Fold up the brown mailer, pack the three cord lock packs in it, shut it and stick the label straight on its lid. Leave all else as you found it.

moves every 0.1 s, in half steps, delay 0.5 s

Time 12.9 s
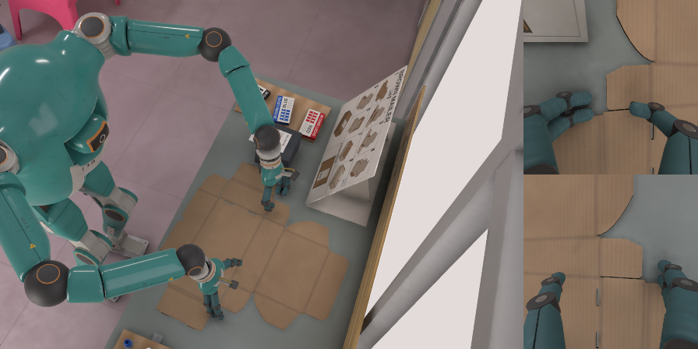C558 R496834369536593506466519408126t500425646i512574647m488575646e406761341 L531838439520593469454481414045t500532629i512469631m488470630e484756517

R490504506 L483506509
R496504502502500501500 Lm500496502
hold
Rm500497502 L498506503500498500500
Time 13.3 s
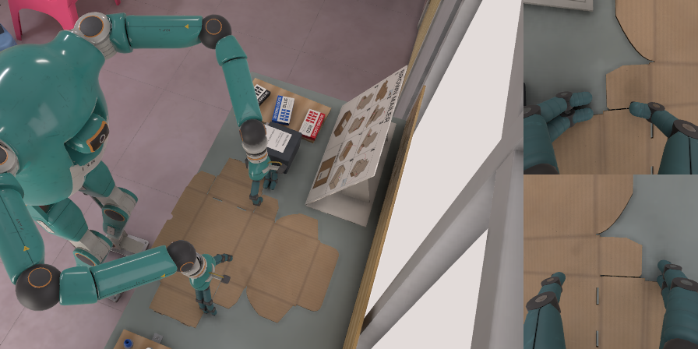C558 R490834372536593508471519406126t500425646i512574647m488575646e402760339 L522838444521593469458480411046t500532629i512469631m488470630e483751524

hold
hold
R501490510501500505500m500496501 L503490499503500506500
R505478524499502513500 L508480493508498514500m500495502
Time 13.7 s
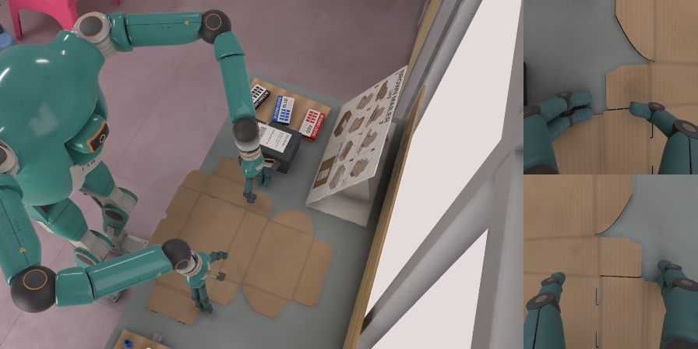C558 R488834373536593508472519406126t500425646i512574647m488575646e402760338 L519838445521593470459480411046t500532629i512469631m488470630e483750525

R511480550496504528500m500499500 L515482486516498525500m500498500
R508494576492504542500m500502499 L514496480524498534500m500502499
R505508584491504543500m500503499 L508508482521500532500
R506518575493504533500e576504578 L502514488511500520500m500503499
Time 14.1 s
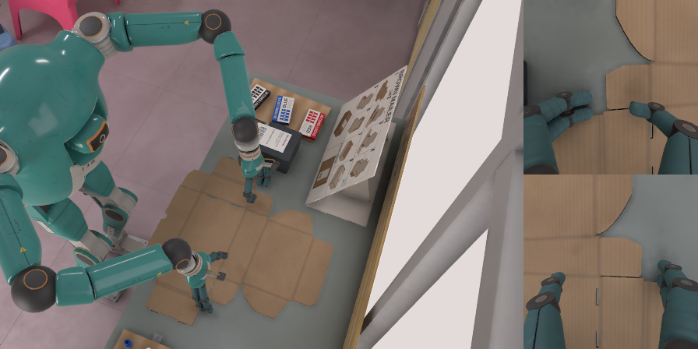C558 R488834373535593508471519406126t500425646i512574647m488574647e403759339 L519838445521593471459481411046t500532629i512469631m488469631e483750524

R504524558495502520500 L499514497505500507500
R502522538 L500508500502500501500
R502516517
R500510504
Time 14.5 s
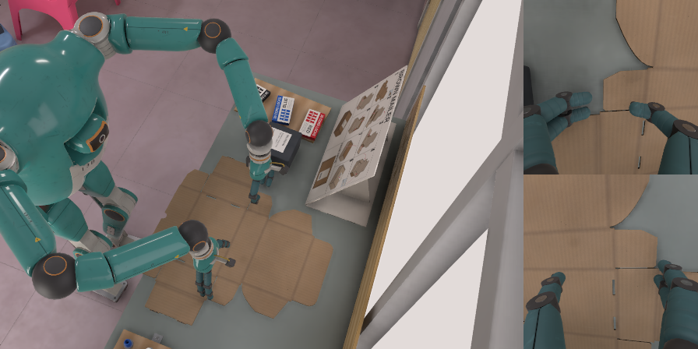C558 R489831385512599503466507406126t500425646i512574647m488572647e419758352 L521835442501599483464485408047t500532629i512469631m488467632e483755510

hold
R500500500 L500500500
hold
R500504500
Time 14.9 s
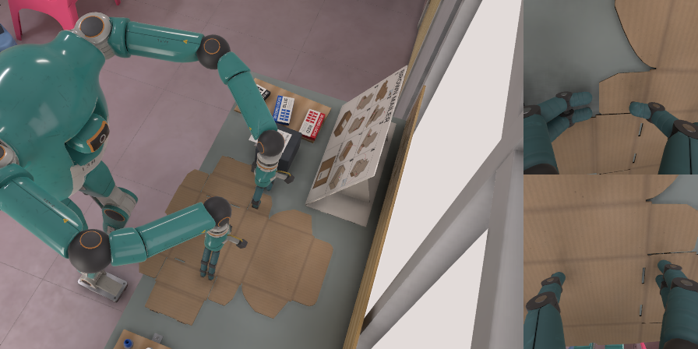C558 R489836396500600500464500407126t500425646i512574647m488574647e426760360 L521837442495599487465486408046t500532629i512469631m488469631e483757507

R500510500
R500514500
R500514500
R500516500
R500520500
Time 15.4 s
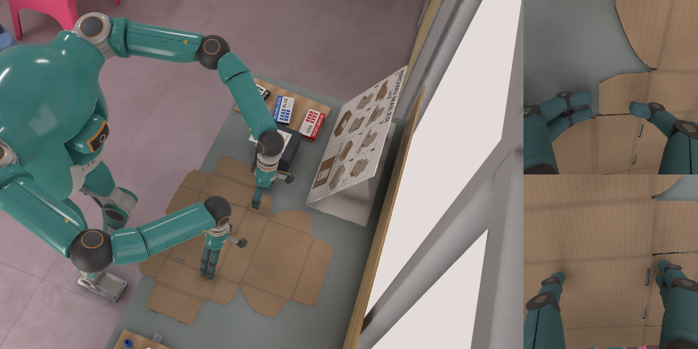C558 R489836396500600500464500407126t500425646i512574647m488574647e426761360 L521837441495599487465486408046t500532629i512469631m488469631e483757507

R498526499
R498530499
R498532499i500498501m500498501
hold
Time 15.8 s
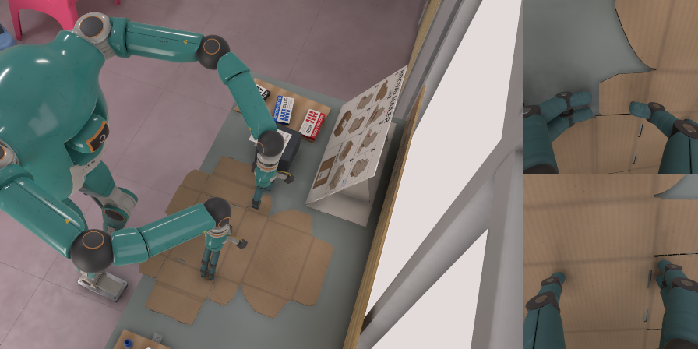C558 R490838396500600500464500407126t500425645i512574646m488574647e426762361 L521837441496599487465486408046t500532629i512469631m488469631e483757507

R498534496m500497501
Ri500497501m500496501
hold
Ri500496502m500496502
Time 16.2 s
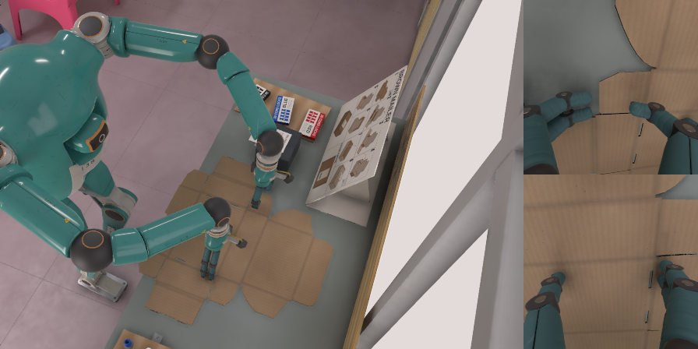C558 R490838396501600500464501407126t500425645i512576646m488576646e426762361 L521837442496599487465486408046t500532629i512469631m488469631e483757507

Rm500495502
L502502497
Ri500495502m500495503 L500508496
Rm500495503 L500514496
Rm500494503 L502514497
Ri500495502 L502510497
hold
R498534499i500495502m500494502 L501508494
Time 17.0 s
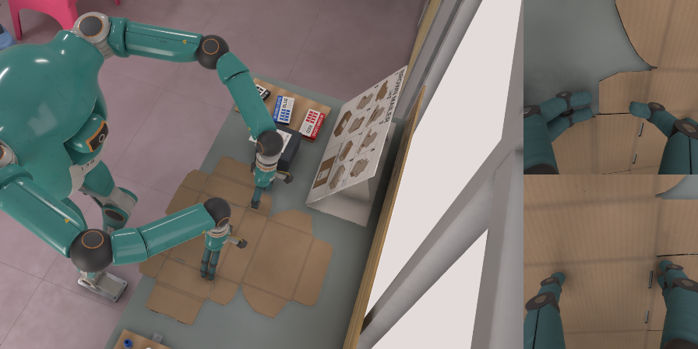C558 R490838396501600500464500407126t500425645i512575646m488576646e426762361 L520838441496599487465486408046t500532629i512469631m488469631e483758507

Rm500493502 L500508488
L497506485m500499501
Ri500494502 L496506484
Rt500501501m500493503 L497506485i500499501
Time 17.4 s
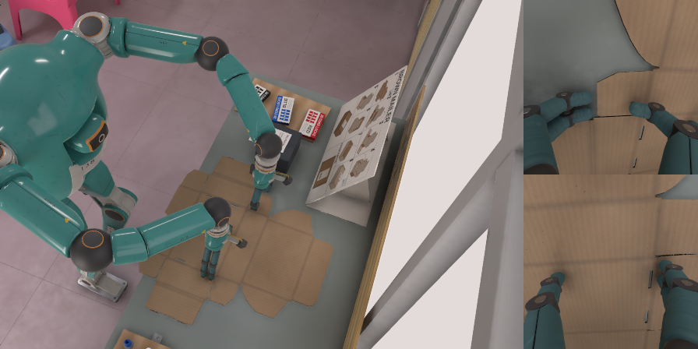C558 R490838396501600500464500407126t500425645i512575646m488575646e426762361 L520839441496599487465486407046t500532629i512469630m488469630e483758506

L497506489499500502500i500500501
Rm500492503 Lm500501501
L499508493i500502501m500502501
Li500503501m500503501
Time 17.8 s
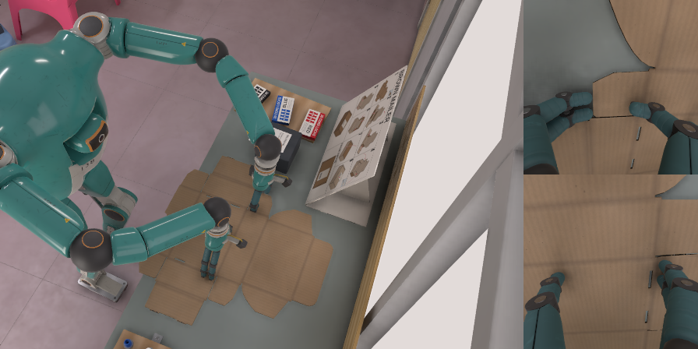C558 R490838396501600500464500407126t500424645i512575646m488575646e426762361 L520839439496599487465487407046t500532629i512469630m488469630e482759504

hold
Ri500494503 L499506493i500504501m500504501
Rm500492504 L499504493
Rt500502501m500491504 L500500491500500500500i500504500
L500498491503500499500i500504500m500504500
Ri500493502 L500492488511502497500i500505499m500505499
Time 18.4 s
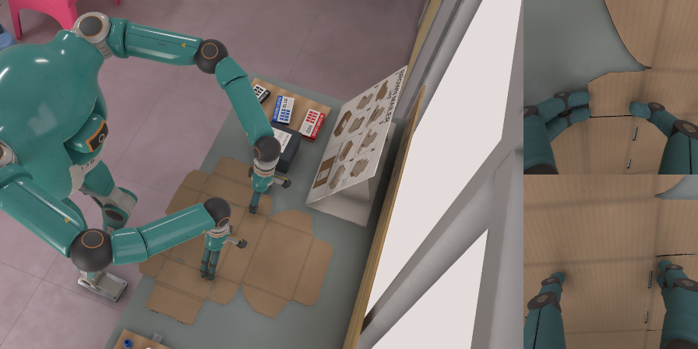C558 R490838396501600500464500407126t500424646i512575646m488575646e426762361 L519839439496599488465487407048t500532629i512467631m488467631e482759504

L498484487520502493500
L496474479531500490500
Rm500490503 L492466470541500484500i500506498m500505498
Rt500502500 L489464459536500486500m500506498
L486466453521502491500m500506497
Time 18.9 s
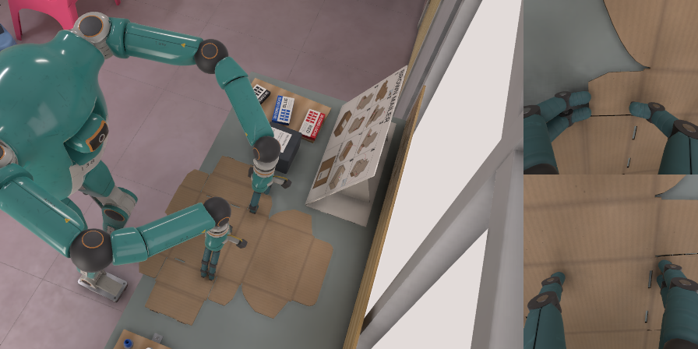C558 R490838396501600500464500407126t500425646i512574647m488575647e426762361 L519838438497600492465491407048t500532629i512467632m488467632e482757502

L486476455508502498500i500507497m500507497
L490488465i500507497m500507497
R498536499 L496494479496500502500i500507498m500507498
Rt500503502 L504494500491500504500
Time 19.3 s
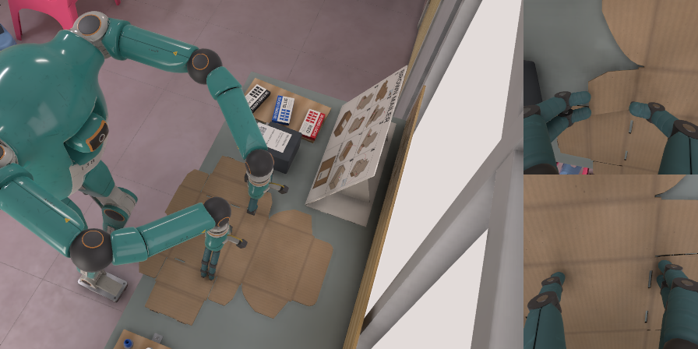C558 R490838396501600500464500407126t500424645i512574646m488575646e426762361 L518831435507598517466518408048t500532629i512467632m488467632e477753485

Rm500489504 L514500524482502508500i500503500m500503500
L523512545472502512500i500499501m500499501
Rt500504502 L525530553463500516500i500496502m500496502
L520550546454500520500i500495501
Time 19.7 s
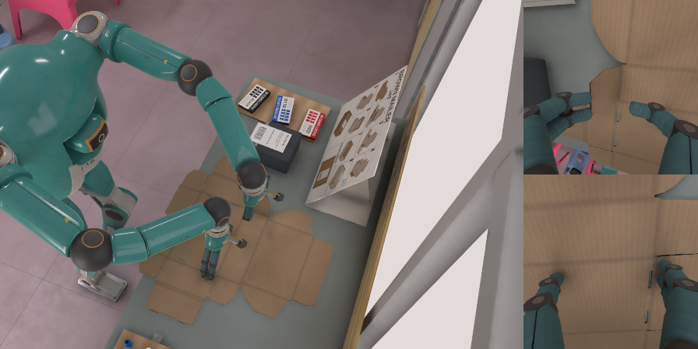C558 R490838396501600499464500407126t500424644i512574646m488575646e426762361 L516825429508598520466522408044t500532629i512471629m488471629e473752478

Rt500505502i500494503 L512554528451500521500i500497501m500497501
L503546502452498519500
L496522479462498515500
L491498467473500510500m500499500
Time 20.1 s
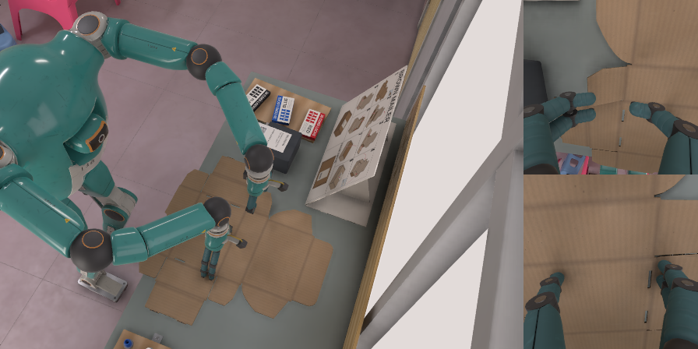C558 R490838396501600499464500407126t500424645i512574646m488574646e426762361 L519827437501600501465501407043t500532629i512473630m488472630e480751497

Rm500488504 L489472459479500509500
Ri500493502 L489454459481500510500
L486454448484500507500
Rt500505502i500493502 L479468433491500504500e498488467
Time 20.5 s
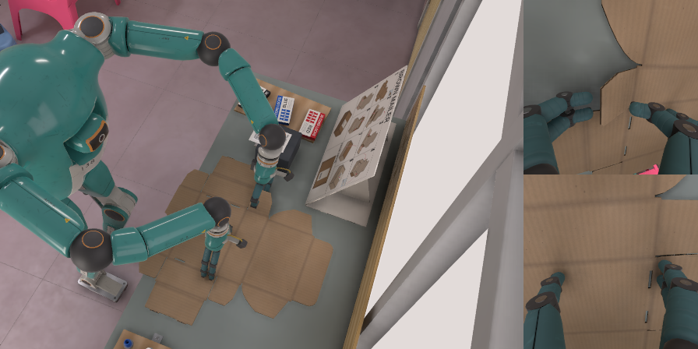C558 R490838396501600500464500407126t500424645i512575647m488575646e426762361 L519836438488594468467466412046t500532629i512470631m488470631e483761514

Rm500488504 L475492423495500501500e495494449
L477518427e491510442
Ri500493503 L481534441
L485546457
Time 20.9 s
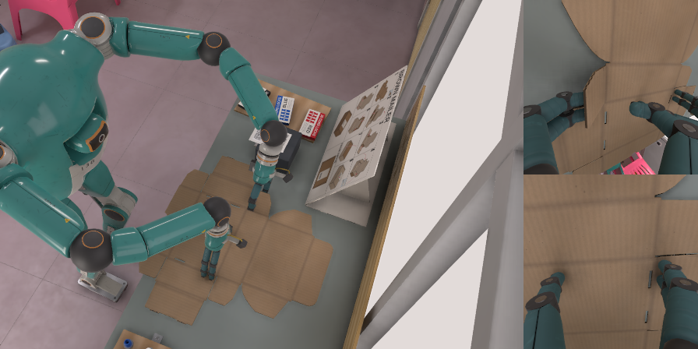C558 R490838396501600500465500407126t500424645i512574647m488575646e426762361 L515827428483588455469452418046t500532629i512469631m488469631e483761514

L493540473
Rt500506503m500487505 L497530485
Ri500492503 L503504495502500501500
Rm500487504 L507470504504500500500
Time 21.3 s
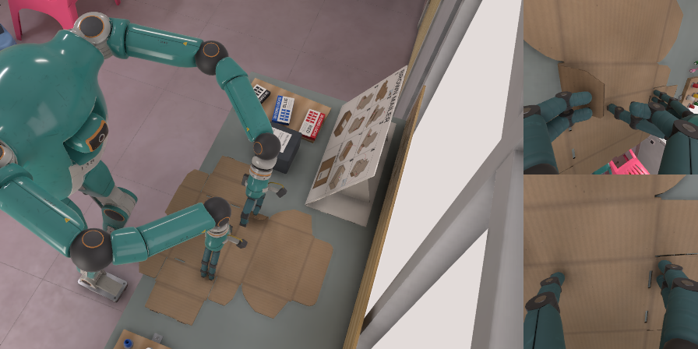C558 R490838396501600500464500407126t500424645i512574646m488575646e426762361 L510828413483587453469450419047t500532629i512469631m488469631e482762502

L503436518509500496500
Rt500506502 L494410538517498494500
L477418552515490495500
Ri500492502 L457454559505478499500
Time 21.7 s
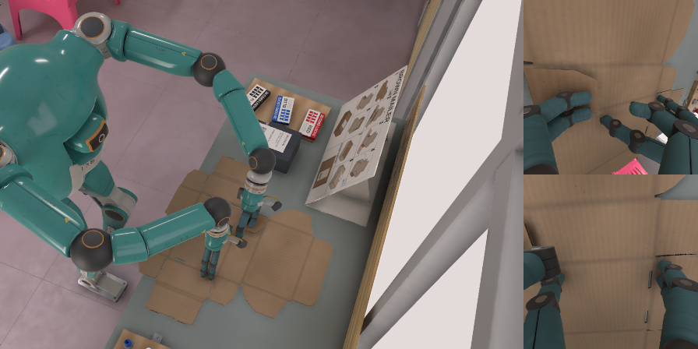C558 R490838396501600500464500407126t500424646i512574647m488575647e426762361 L508833410483587454470450419046t500532629i512470630m488469630e481765498

L442484561496472502500
L421498554492470502500e493448588
L397506543491468504500e486442568
Rm500486505 L380514524493470505500e487452532
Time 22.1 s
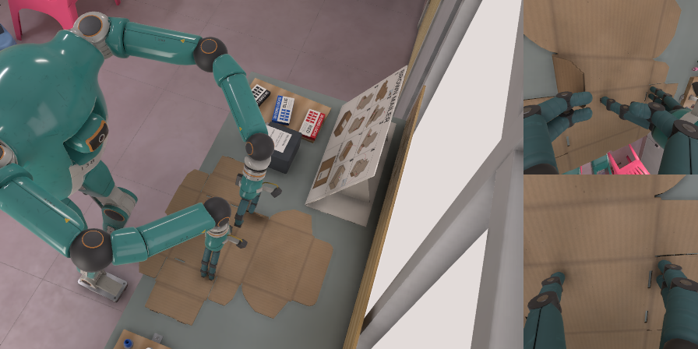C558 R490838396501600500464500407126t500424645i512574647m488574646e426762361 L506816417488591461470459414046t500532629i512469631m488469630e482750506

Rt500507502 L377522506494476503500e492468498
Ri500493503 L376526496494480503500e502504480
L378528492496480502500e511534469
Rt500507503 L385534483495480501500e515552446
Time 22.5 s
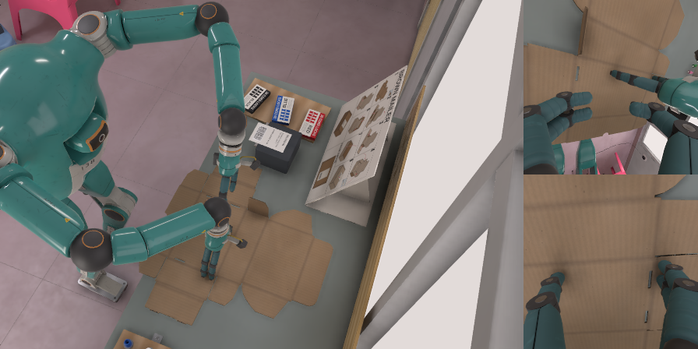C558 R490838396501600500464500407126t500424645i512574646m488575646e426762361 L489814429497589455491455411046t500532629i512469631m488469630e481738525

L400550466495484501500e512568419
Ri500492503 L422560455e505576411
Rt500508503m500485505 L451552453499496502500e497564425
L473542466e495546451
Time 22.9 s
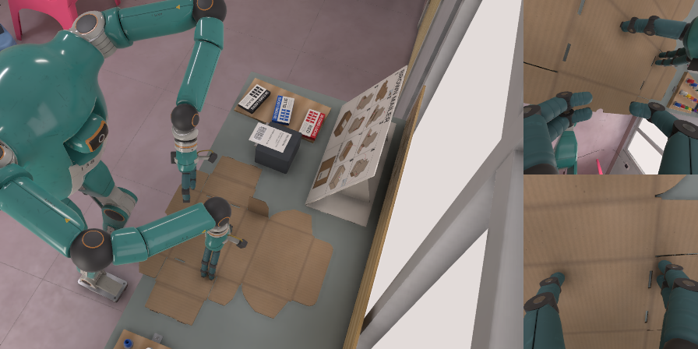C558 R490838396500600500464500407126t500424645i512574646m488575646e426762361 L462819429504587451505451413046t500532629i512469631m488469630e481738522

L491522483e497520477
hold
hold
hold
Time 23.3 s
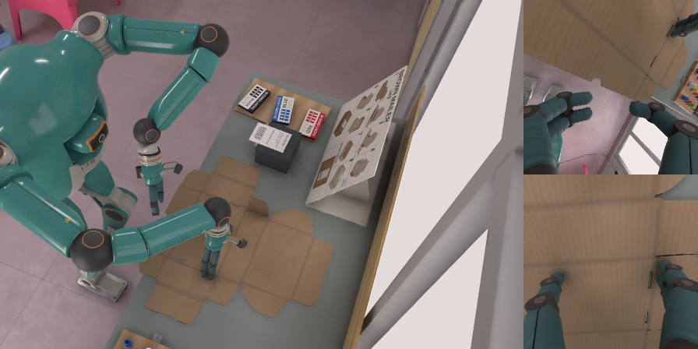C558 R490838396501600500464500407126t500424645i512574646m488575646e426762361 L444830421508586449512449415046t500532629i512469631m488469630e482752505

Rt500508504
Rm500484505
L508502498
L508504498
Rt500508503
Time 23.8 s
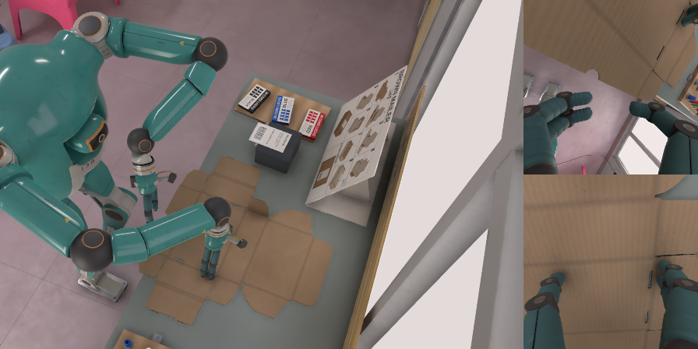C558 R490838396501600500464500407126t500424645i512574646m488575646e426762361 L442832419508586449513449415046t500532629i512469631m488469630e482755502

hold
Ri500493503
Rt500508502
L504514493
L504532484
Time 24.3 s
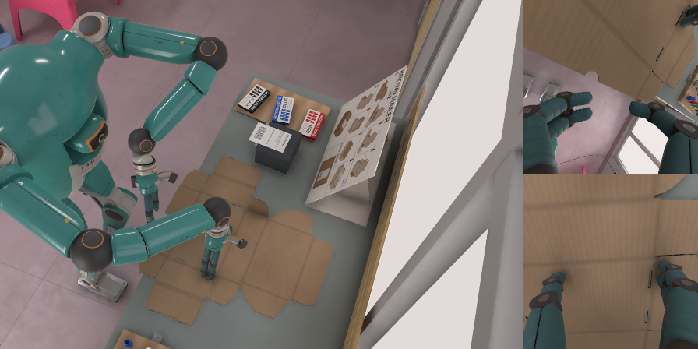C558 R490838396501600500464500407126t500425646i512574647m488574647e426762361 L443833419508586449513449415046t500532629i512469631m488469630e482755502

L516538479500500500500
Rm500483505 L531530478
L536504481e500488500
L533474487e501464503
L536450486e501446507
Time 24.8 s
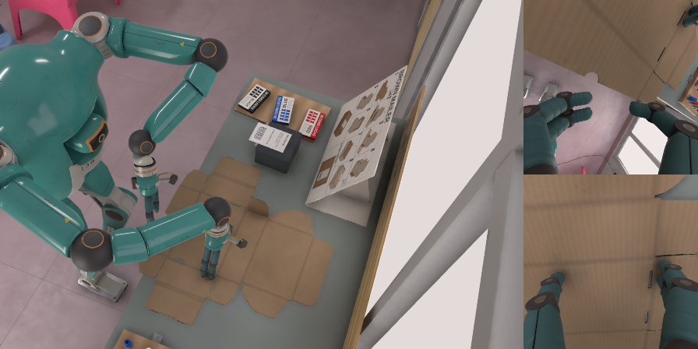C558 R490838396501600500464500407126t500425645i512574647m488575646e426762361 L443836418508586449513449415046t500532629i512469631m488469630e482758501

Rt500509504 L544438484e499440511
L560440476e498442512
L573454473i500506498e497454510
L577476470i500507498e497474505
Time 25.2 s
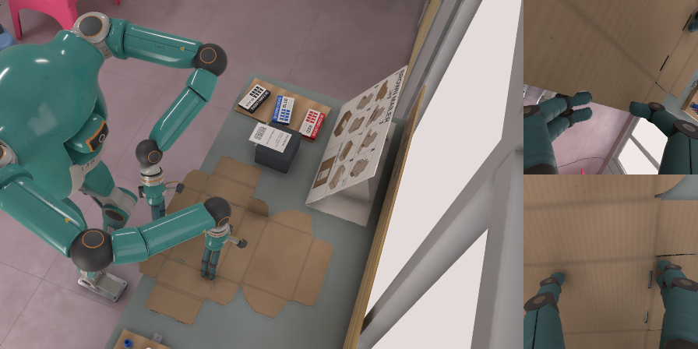C558 R490838396501600499464500407126t500424645i512574647m488574647e426762361 L448837414507586449513449415047t500532629i512467631m488469630e482756500

L576498472i500507498e498492499
L561508477i500508498
Rt500509503i500493502 L543512485i500508498
L513506498497500498500
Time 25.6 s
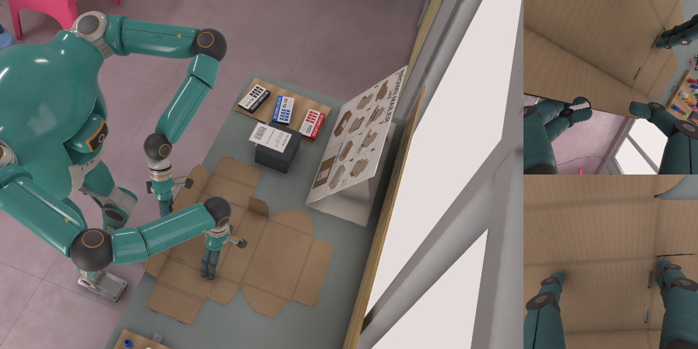C558 R490838396501600499464500407126t500424645i512574647m488574647e426762361 L458825410508586449513449415048t500532629i512465631m488469630e481745503

Rt500510503 L482494511492502498500
L462490531487504499500
L455496550484506500500i500500501
L466504572482508499500i500498501e510524588
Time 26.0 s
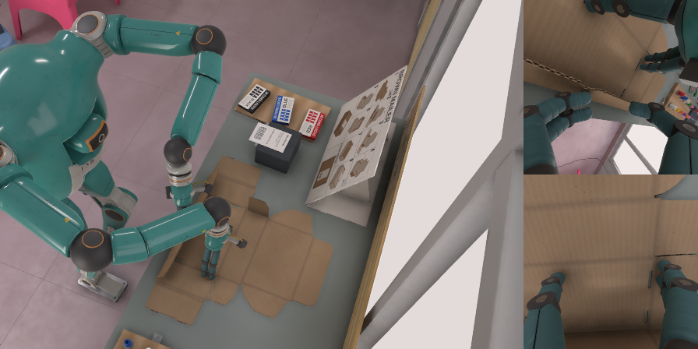C558 R490838396501600499464500407126t500425646i512574647m488574647e426762361 L469825406507586449513448415045t500532629i512471629m488469630e481745502

L483510591485510498500i500497502
Rt500510504m500483505 L498514600488512500500
L510514600492514502500i500497501e483500619
L523514601495514501500e472476610
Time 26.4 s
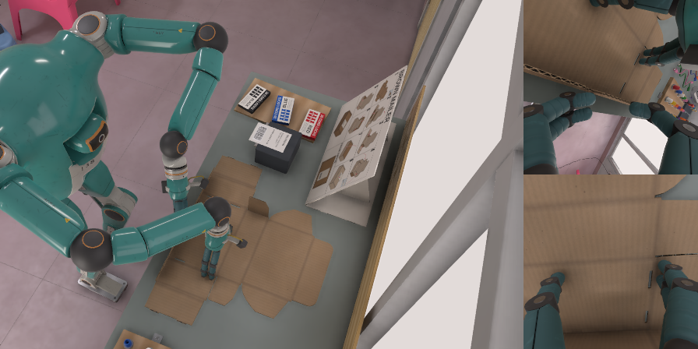C558 R490838396501600500464500407126t500425645i512574646m488574646e426762361 L462823412507581442510441420044t500532629i512474629m488469630e483748511

L533516599499512502500e466456591
L536512583502510501500
Rm500482505 L529510562502508501500
Ri500493503 L520506534500506500500
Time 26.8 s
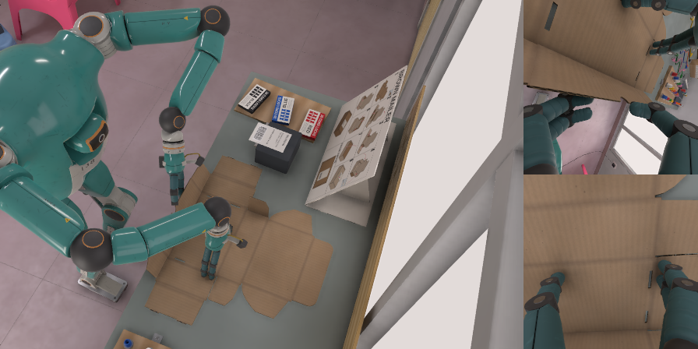C558 R490838396501600500464500407126t500425645i512574646m488574646e426762361 L460825433503575434503434425045t500532629i512471631m488469630e481751536

hold
hold
L504502498
hold
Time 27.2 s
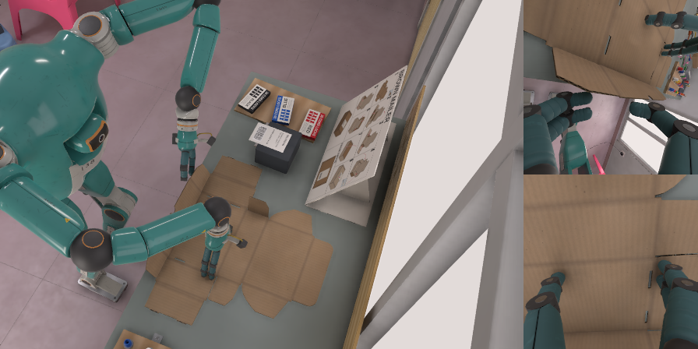C558 R490838396501600500464500407126t500425645i512574646m488574646e426762361 L466827452498574433497433426046t500532629i512469631m488469630e475742551

Le499508506
Le497522517
Le496530519
Rt500511504 Le496532519
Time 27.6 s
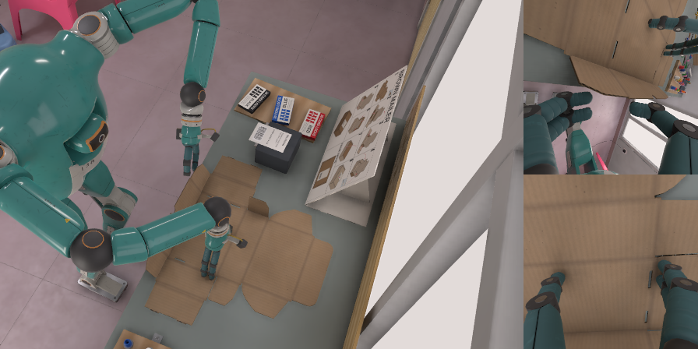C558 R490838396501600500464500407126t500425645i512574647m488574646e426762361 L467827453497574433496433426046t500532629i512469631m488469630e474740552

Le494536522
L504502498e493540524
Le493542521
Ri500494502 Le492542518
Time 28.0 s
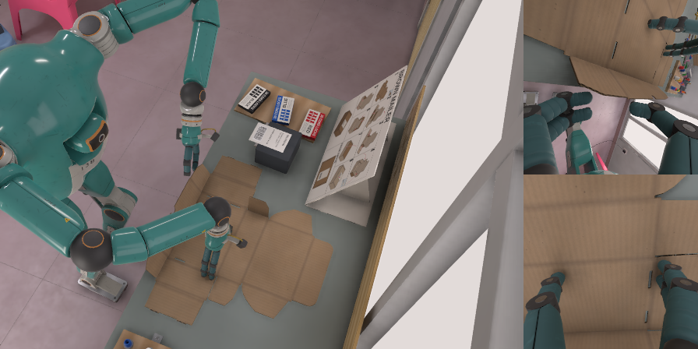C558 R490838396501600500464500407126t500425645i512574647m488574646e426762361 L467827453497574433496433426046t500532629i512469631m488469630e474744555

Le492542518
Le490542517
L504502498e490542517
Le489546515
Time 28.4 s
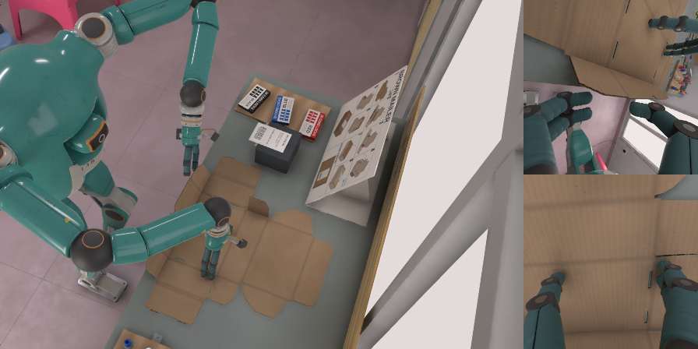C558 R490838396501600500464500407126t500425645i512574647m488574646e426762361 L467827453497574433496433426046t500532629i512469631m488469630e472752559

Rm500482506 Le488550514
Le486548513
Le485548510
L506502497e488548505
